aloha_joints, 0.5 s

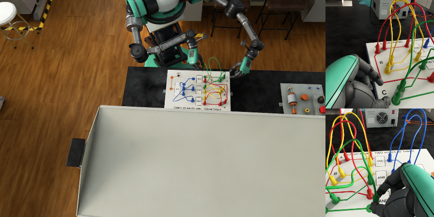R joints 90 23 -77 110 31 -102 138, 571 13 125, 45 39 -80, 64 -77 -2, 1, tips 15 34 124, 16 56 125, 6 45 63, -10 43 56, -22 42 51. L joints 85 37 -60 55 111 -66 -7, 678 161 96, -27 -58 -77, -90 44 -2, 12, tips 16 -28 124, 15 -66 126, 6 -43 74, -10 -40 66, -21 -39 60. Torso joints 164. Base. Camera 1245 -459 1396, -39 10 -92, 42 90 -8
[1.483, 0.647, -1.043, 0.964, 1.941, -1.148, -0.123, 0.12, 0.016, -0.028, 0.124, 0.015, -0.066, 0.126, 0.006, -0.043, 0.074, -0.010, -0.040, 0.066, -0.021, -0.039, 0.060, 1.579, 0.405, -1.352, 1.923, 0.544, -1.778, 2.401, 0.01, 0.015, 0.034, 0.124, 0.016, 0.056, 0.125, 0.006, 0.045, 0.063, -0.010, 0.043, 0.056, -0.022, 0.042, 0.051, 0.164, 0.000, 0.000, 0.000]

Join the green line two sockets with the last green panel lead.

[1.465, 0.646, -1.003, 0.922, 2.007, -1.127, -0.035, 0.13, 0.016, -0.027, 0.124, 0.016, -0.066, 0.125, 0.006, -0.043, 0.074, -0.010, -0.040, 0.066, -0.021, -0.039, 0.060, 1.562, 0.328, -1.402, 1.781, 0.515, -1.747, 2.407, 0.00, 0.019, 0.051, 0.118, 0.019, 0.039, 0.119, 0.006, 0.045, 0.063, -0.011, 0.043, 0.056, -0.022, 0.042, 0.050, 0.165, 0.000, 0.000, 0.000]
